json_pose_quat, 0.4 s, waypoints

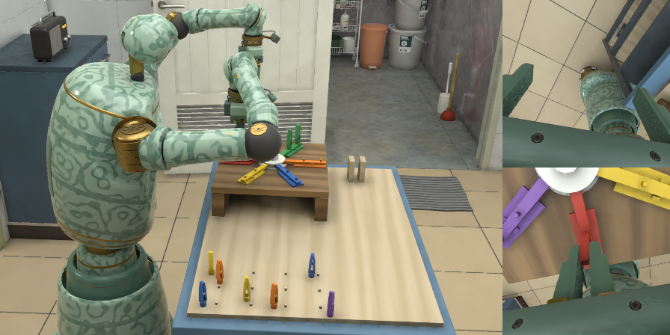R 408 -93 172, 0 0 -100, -29 -96 0, 9. L 525 298 216, -1 0 -100, 0 -100 0, 110. Base. Camera 98 -1628 864, 19 87 -44, 98 -21 1
{"right": {"position": [0.408, -0.093, 0.172], "rotation": [0.001, 0.989, -0.147, 0.001], "gripper": 0.009}, "left": {"position": [0.525, 0.298, 0.216], "rotation": [0.001, -1.000, -0.001, 0.004], "gripper": 0.110}, "base": [0.000, 0.000, 0.000]}

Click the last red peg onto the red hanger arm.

{"right": {"position": [0.409, -0.093, 0.154], "rotation": [0.002, 0.989, -0.151, 0.001], "gripper": 0.000}, "left": {"position": [0.526, 0.297, 0.217]}, "base": [0.000, 0.000, -0.001]}
